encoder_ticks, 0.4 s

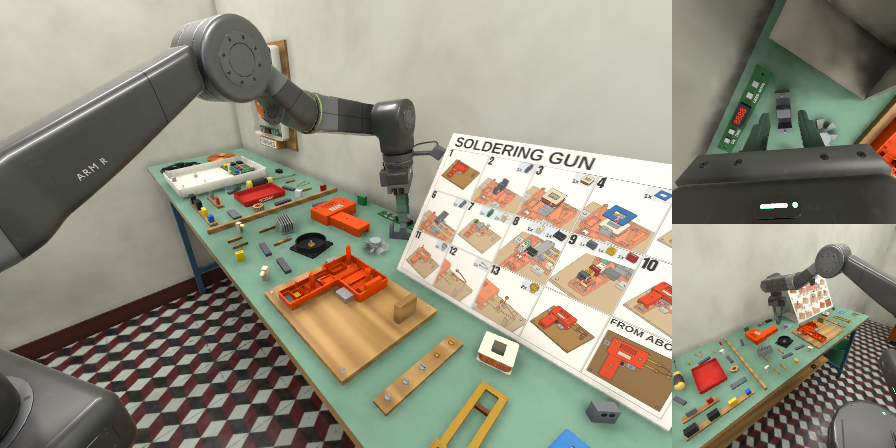R joints 22 77 26 -8 74 68, 733 -372 69, 0 -14 -99, -100 -3 0, 38. Torso joints 487. Base. Camera 49 -453 402, 83 31 -47, 33 -94 -5
2298,2923,2344,1962,2891,2822,38,487,0,0,2048

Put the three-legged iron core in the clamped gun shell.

2297,2940,2357,1959,2857,2828,38,487,0,0,2048
